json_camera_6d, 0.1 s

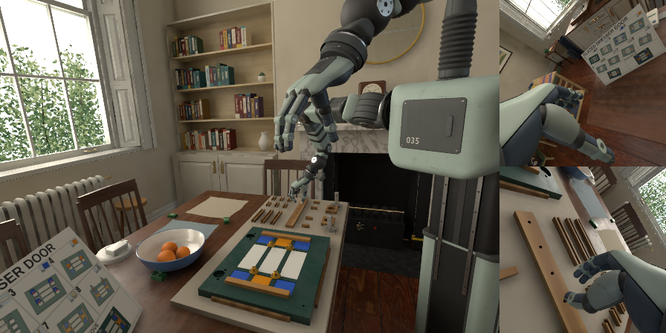R 235 160 1259, 6 97 23, -100 6 4, 23, tips 13 21 104, 20 57 105, 5 57 105, -8 34 55. L 87 -40 394, 6 97 23, 90 -15 42, 81, tips 13 10 103, 18 -89 104, 3 -89 105, -11 -90 102. Base. Camera 539, -6 -97 -23
{"right": {"position": [0.235, 0.160, 1.259], "rotation": [-0.031, 0.228, -0.973, -0.997, 0.056, 0.044], "gripper": 0.023, "thumb": [0.013, 0.021, 0.104], "index": [0.020, 0.057, 0.105], "middle": [0.005, 0.057, 0.105], "ring": [-0.008, 0.034, 0.055]}, "left": {"position": [0.087, -0.040, 0.394], "rotation": [-0.439, -0.179, 0.880, 0.896, -0.151, 0.417], "gripper": 0.081, "thumb": [0.013, 0.010, 0.103], "index": [0.018, -0.089, 0.104], "middle": [0.003, -0.089, 0.105], "ring": [-0.011, -0.090, 0.102]}, "base": [0.000, 0.000, 0.000]}

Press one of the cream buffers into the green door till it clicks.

{"right": {"position": [0.248, 0.154, 1.296], "rotation": [-0.186, 0.241, -0.953, -0.981, 0.016, 0.195], "gripper": 0.023, "thumb": [0.013, 0.021, 0.104], "index": [0.020, 0.056, 0.105], "middle": [0.006, 0.057, 0.105], "ring": [-0.008, 0.034, 0.055]}, "left": {"position": [0.087, -0.040, 0.394], "rotation": [-0.440, -0.179, 0.880, 0.896, -0.152, 0.417], "gripper": 0.081, "thumb": [0.013, 0.010, 0.103], "index": [0.018, -0.089, 0.104], "middle": [0.003, -0.089, 0.105], "ring": [-0.011, -0.090, 0.102]}, "base": [0.000, 0.000, 0.000]}
